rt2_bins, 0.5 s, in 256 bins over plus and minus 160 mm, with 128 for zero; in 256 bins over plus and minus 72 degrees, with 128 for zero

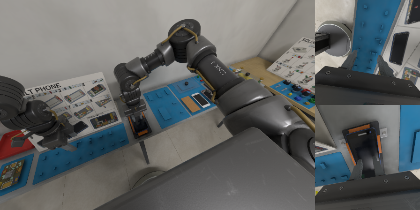R 473 -58 48, 0 0 -100, 3 -100 0, 30. L 429 241 105, 0 0 -100, 100 3 0, 60. Base. Camera 121 -31 564, 59 -26 -77, -40 -92 0

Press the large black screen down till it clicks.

0 128 129 118 128 128 128 186 128 128 128 128 128 128 116 128 128 128
